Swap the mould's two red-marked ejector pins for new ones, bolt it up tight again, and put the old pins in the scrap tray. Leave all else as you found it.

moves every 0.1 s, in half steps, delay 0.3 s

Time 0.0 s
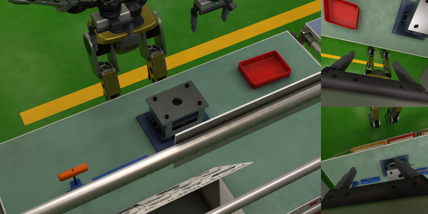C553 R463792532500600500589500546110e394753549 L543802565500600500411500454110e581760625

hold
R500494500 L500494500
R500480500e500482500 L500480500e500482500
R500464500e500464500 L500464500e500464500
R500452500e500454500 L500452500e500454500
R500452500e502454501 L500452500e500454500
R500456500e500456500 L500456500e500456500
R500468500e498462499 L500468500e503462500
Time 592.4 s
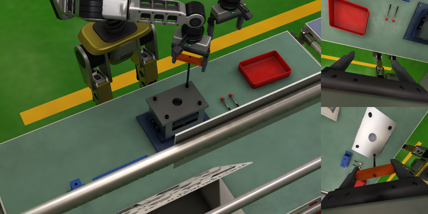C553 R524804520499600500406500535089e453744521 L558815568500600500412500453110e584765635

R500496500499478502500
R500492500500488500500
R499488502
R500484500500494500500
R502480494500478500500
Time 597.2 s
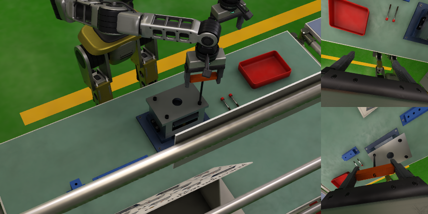C553 R534805501500600500402500483089e465757521 L558815568500600500412500453110e584766635

R498498499500562500500
R497498500500558500500
R498498499500542500500
hold
hold
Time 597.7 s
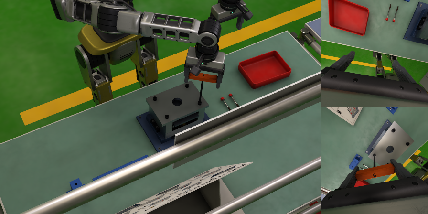C553 R534805501500600500404500526089e465756522 L558815568500600500412500453110e584766635

R498498499500494500500
R498498499500478500500
R498496499500478500500
R499492502
R499488502
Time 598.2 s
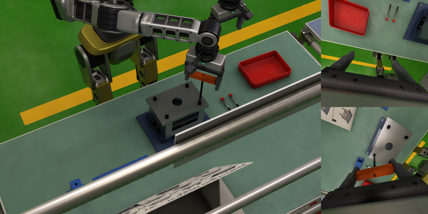C553 R534805501500600500408500538089e465756522 L558815568500600500412500453110e584766635

R499484502499496502500
R493482502500480500500
R485480506500462500500
R464486506500440500500
R444494511502424501500e433474468
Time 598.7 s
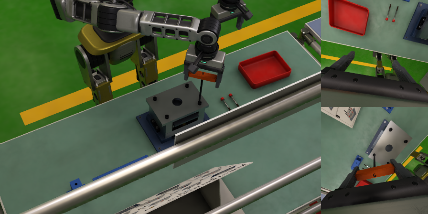C553 R534803501500600500404500529089e465755522 L558815568500600500411500453110e584766635

R427498513503416500500e418476461
R420498515503414500500e408482463
R418500515500412500500
R419500516500414500500
R428500516502414501500
